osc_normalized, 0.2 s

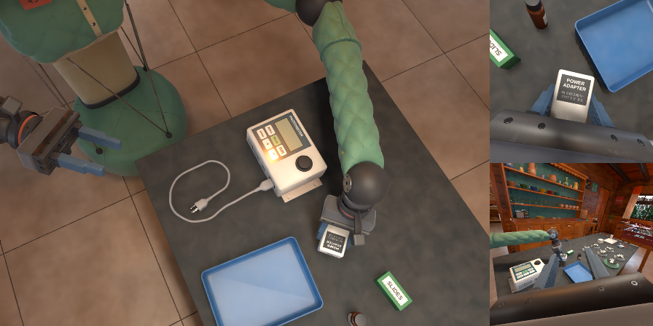R 676 -76 386, 78 63 -8, 61 -72 34, 50. L 1004 246 67, 24 -33 -91, -80 -59 0, 58. Camera 997 -13 992, -28 19 -94, 56 83 0

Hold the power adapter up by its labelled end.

[0.001, -0.002, -0.001, 0.000, 0.000, 0.000, 0.09, 0.011, -0.023, 0.097, -0.011, 0.005, 0.137, 0.13]
